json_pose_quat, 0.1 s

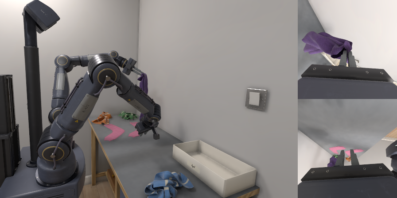R 480 -75 905, 11 72 -69, -97 -7 -23, 18. L 571 173 1232, 76 -44 -47, 41 -23 88, 5. Base. Camera 94 -906 1231, 44 89 -14, 90 -44 4
{"right": {"position": [0.480, -0.075, 0.905], "rotation": [0.338, -0.703, 0.592, 0.205], "gripper": 0.018}, "left": {"position": [0.571, 0.173, 1.232], "rotation": [0.446, 0.743, 0.429, 0.257], "gripper": 0.005}, "base": [0.000, 0.000, 0.000]}

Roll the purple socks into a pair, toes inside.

{"right": {"position": [0.491, -0.037, 0.924], "rotation": [0.371, -0.535, 0.694, 0.308]}, "left": {"position": [0.570, 0.173, 1.232], "rotation": [0.447, 0.742, 0.429, 0.257], "gripper": 0.000}}
